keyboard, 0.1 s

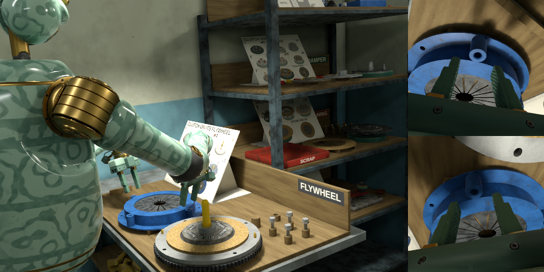R -86 470 1320, -23 95 19, -63 0 -78, 45. L -305 470 1500, 24 95 -19, 63 0 78, 44. Base. Camera 577, -1 19 98, 100 7 0

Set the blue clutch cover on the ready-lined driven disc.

R> f10 L> a1 f10 w1
